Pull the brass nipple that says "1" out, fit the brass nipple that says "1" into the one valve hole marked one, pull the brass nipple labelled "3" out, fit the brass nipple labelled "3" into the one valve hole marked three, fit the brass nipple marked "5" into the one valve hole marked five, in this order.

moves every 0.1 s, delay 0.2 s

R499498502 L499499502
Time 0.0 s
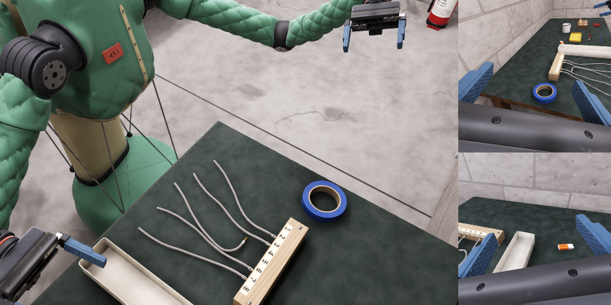C551 R445651303591521465470478407110e333744355 L586638444475518405409531529110e553717572

hold
R500498501 L499498501
R501497501 L500498501
R501496502500500501500e496493496
R501496503501500501500e493490495
R502495503501500501500e493489494
R503495503501500501500e493488493
R504494504502500502500e492484491
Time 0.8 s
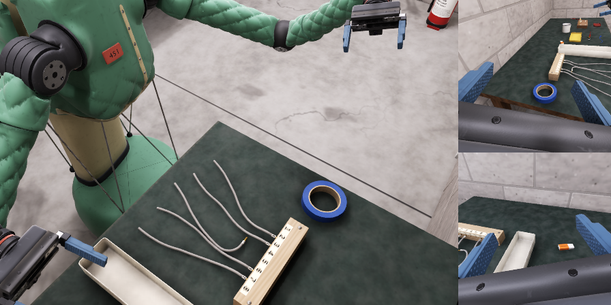C551 R445651303591522465470478407110e332742354 L586638444475518405409531529110e553716572

R505494504502500502500e491481490
R506493505502500502500e490480489
R507493505503500502500e489477489
R508493506503500503500e489474488
R508493507503500503500e489472488
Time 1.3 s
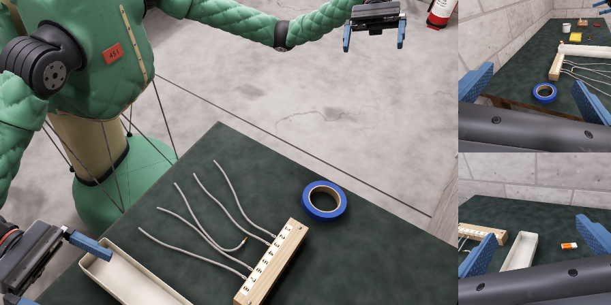C551 R448649304590526466470480407110e327734349 L586638444475518405409531529110e553716572

R509493507503501503500e488471487
R511493507503501503500e489467486
R512494508504500503500e490465487
R513494509504500504500e490461486
R514495510504501504500e492460486
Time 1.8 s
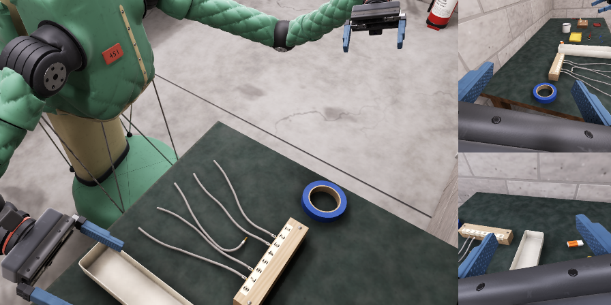C551 R453646307588533467470484406110e321719343 L586638444475518405409531529110e553717572

R515496511504501504500e492457487
R516496512504501505500e494455487
R517497513504501505500e497455487
R518499513505501505500e499453487
R519501513505502505500e500451488
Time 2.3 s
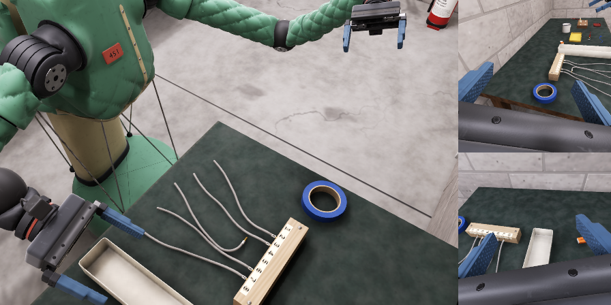C551 R462645312585542468470489405110e316699336 L586638444475518405409531529110e553716572

R520501514505502505500e504450488
R519502516504502505500e505449490
R520505516504502506500
R521506517505502506500
R520507517505502506500
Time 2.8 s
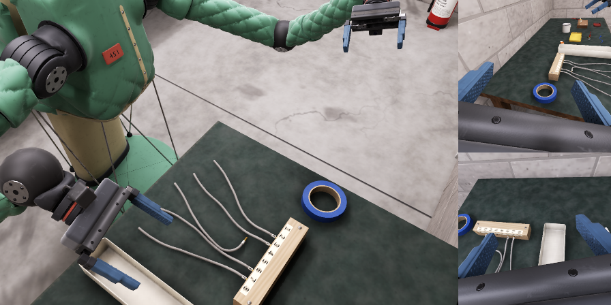C551 R472646318579553470467495406110e317674331 L586638444475518405409531529110e553717572

R520508517504503505500
R520510517504503505500
R519511517504503506500
R519512518505503506500e525451497
R519513519504503505500e527458497
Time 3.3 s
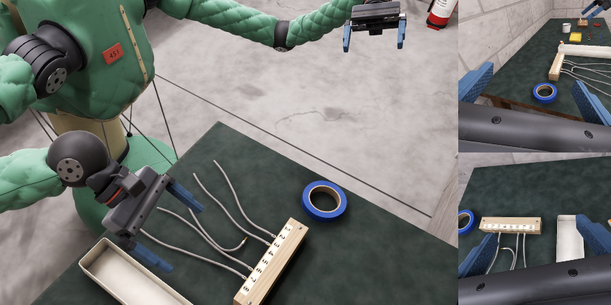C551 R484651327572563471463499407110e324650327 L586638444475518405409531529110e553716572

R518514518503503505500e527460498
R517514518504503506500
R516515518504504506500
R515515518503504505500
R513516517502503505500
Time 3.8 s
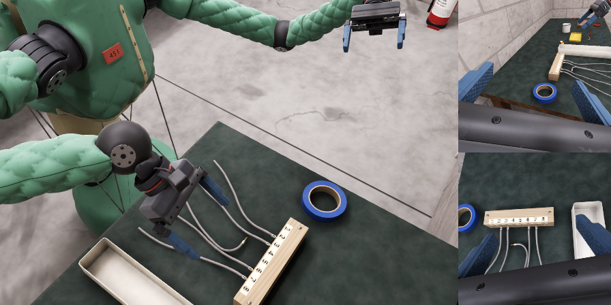C551 R494660336562573472457502410110e336628326 L586638444475518405409531529110e553716572

R512516517502503505500e533468504
R512516516502503504500e533469505
R511514516502503504500e533472505
R510514515502503504500e533476504
R509515515502503504500e532479504
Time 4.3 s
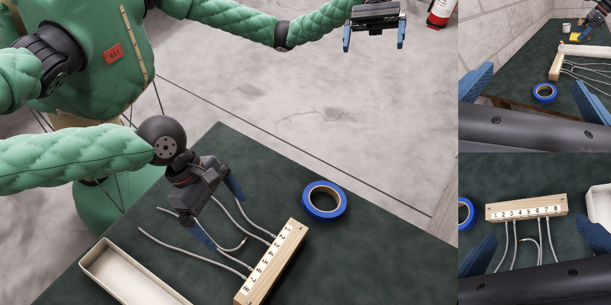C551 R502669344553580472451502413110e351611328 L586638444475518405409531529110e553716572

R508514514502503503500e531481505
R507513513501503503500e530483505
R505510511501503503500e527485505
R504509511501502503500e525487505
R504508510501502502500e524490504
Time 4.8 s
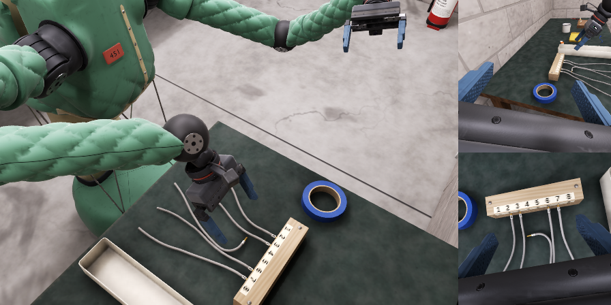C551 R507678351546584472446501416110e364601331 L586638444475518405409531529110e553716572

R503508508e521493503
R502506507500501501500
R502504506500501502500
R502502505
R501501503
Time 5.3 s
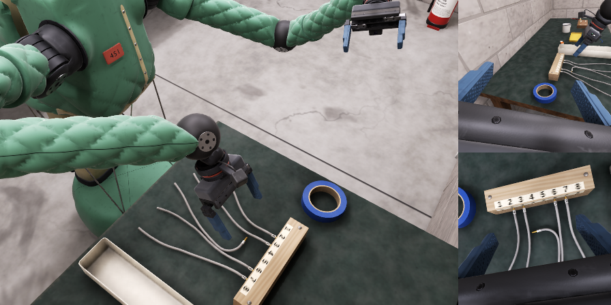C551 R509683355542586471443501418110e372596333 L586638444475518405409531529110e553716572

hold
hold
hold
hold
hold
R499497502
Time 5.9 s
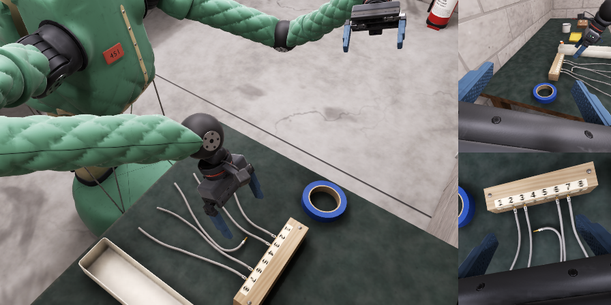C551 R510684356541587471442500418110e374595333 L586638444475518405409531529110e553716572

R499497503
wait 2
R499498501
R499499501500500500460
R501502501500500500460
R504506500500500500460
R508512499500501500460
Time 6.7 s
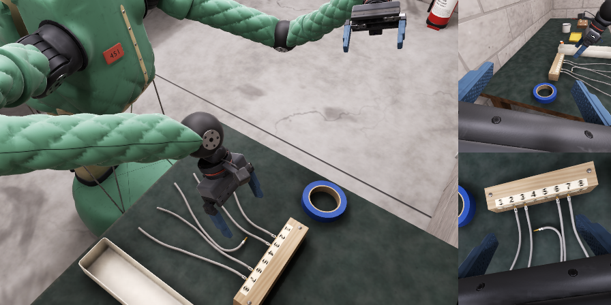C551 R510684357541587471442500418110e374595334 L586638444475518405409531529110e553716572

R512518498500501500460
R514521498500500500460
R514522498500500500460
R514522498500500500477
R514522498
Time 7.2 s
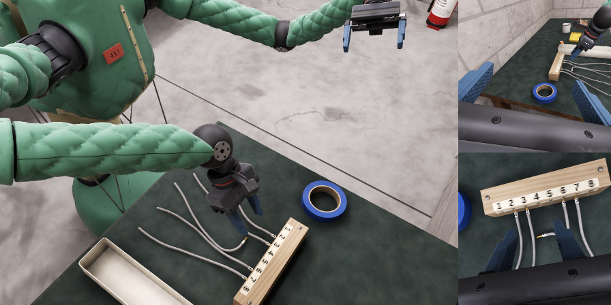C551 R515693356540587471442500419040e382596333 L586638444475518405409531529110e553716572

R512522498
R511522498
R508519498
R505515499
R502511499
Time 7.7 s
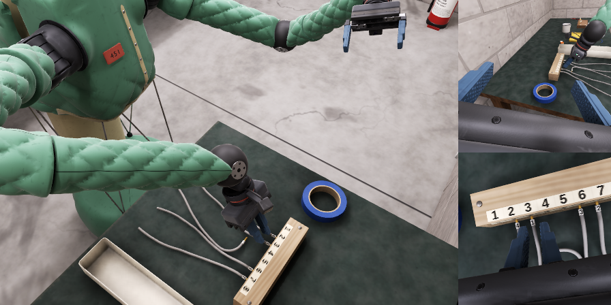C551 R523706354540587471442500419017e394599333 L586638444475518405409531529110e553716572

R501506500
hold
R500499501
R499499501499500499483
hold
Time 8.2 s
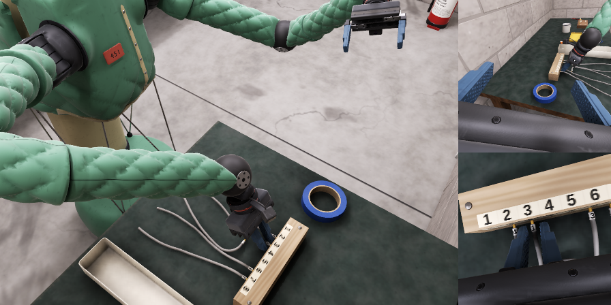C551 R524712353540587471442500419017e398601332 L586638444475518405409531529110e553716572

R499498500500500500500
hold
R500498501
hold
hold
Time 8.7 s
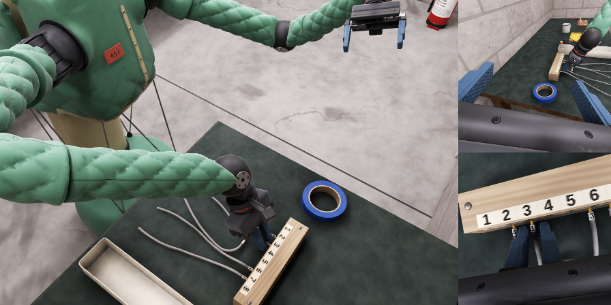C551 R524712353541587471442500419017e397601332 L586638444475518405409531529110e553716572

hold
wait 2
R497498502
R495498504
R493498505
R491498507
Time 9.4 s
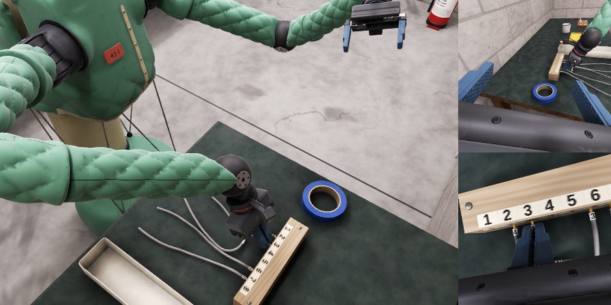C551 R524712353541587471442500419005e397601332 L586638444475518405409531529110e553716572

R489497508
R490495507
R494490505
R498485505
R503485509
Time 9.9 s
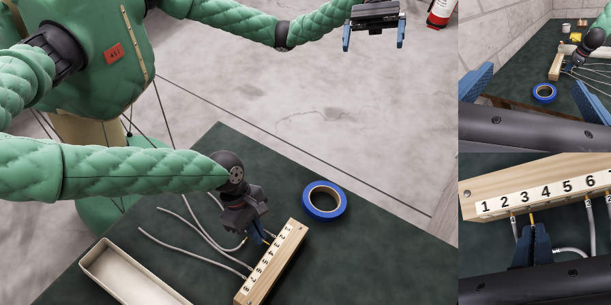C551 R520711356541587471442500419005e395601332 L585638444475518405409531529110e553716572

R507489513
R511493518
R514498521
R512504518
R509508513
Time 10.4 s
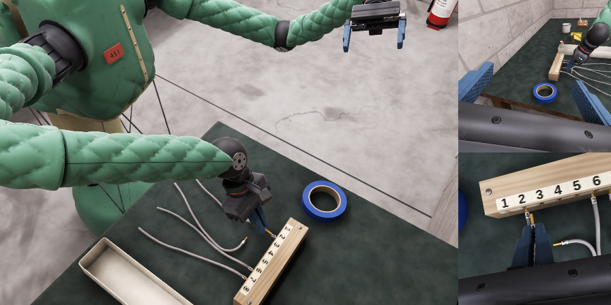C551 R523705361541587471442500419005e398597335 L586638444475518405409531529110e553716572

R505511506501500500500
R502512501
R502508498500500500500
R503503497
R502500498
